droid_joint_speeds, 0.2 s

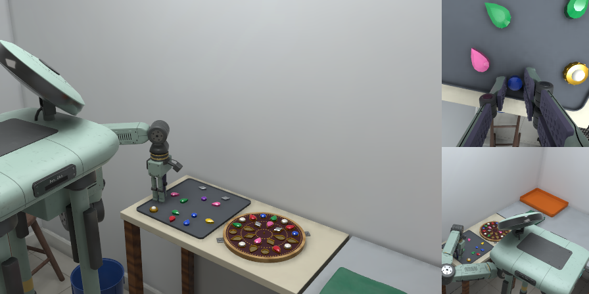R joints -63 100 77 124 75 95 20, 610 -5 25, 0 0 -100, -99 -12 0, 24. Torso joints 546. Base. Camera -656 -950 913, 80 44 -41, 49 -87 2

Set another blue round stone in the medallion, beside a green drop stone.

[0.00, 0.00, 0.00, 0.00, 0.00, 0.00, 0.00, 0.88, 0.000, 0.000, 0.000, 0.00]
